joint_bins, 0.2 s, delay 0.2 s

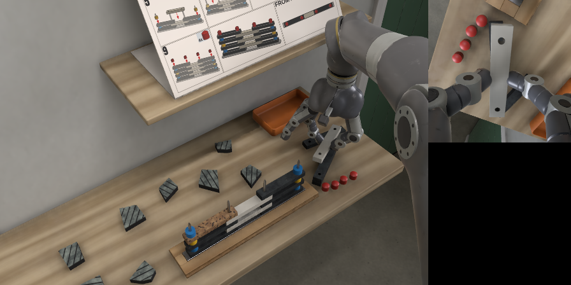R joints 8 45 0 69 -21 78 -79, 730 -93 107, 0 2 -100, 66 75 2, 15, tips 0 -21 174, 30 94 176, 0 17 177, -30 95 176. Torso joints 630. Base. Camera 64 249 847, 69 -7 -72, -17 -98 -6

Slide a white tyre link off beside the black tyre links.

128 132 128 129 129 121 129 0 128 128 128 128 128 128 128 128 128 128 128 128 128 128 128 128
